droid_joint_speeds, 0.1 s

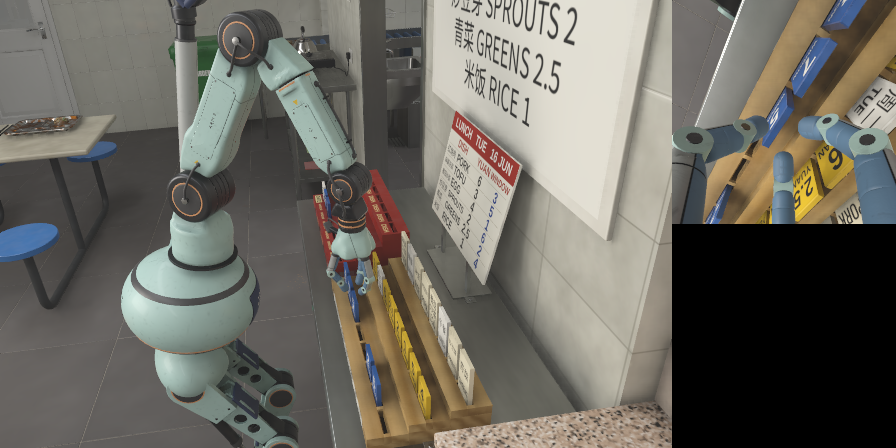R joints 28 13 131 9 29 -36, 298 -164 110, 0 1 -100, 100 1 0, 29, tips 0 -23 146, 19 11 147, -20 11 146. Torso joints 265. Base. Camera 170 -1198 815, 8 88 -46, 99 -12 -6

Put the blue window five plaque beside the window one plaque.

[0.02, 0.03, -0.01, 0.01, -0.02, -0.03, 0.80, 0.000, 0.000, 0.000, 0.000, 0.000, 0.000, 0.000, 0.000, 0.000, 0.000, 0.000, 0.000, 0.00]
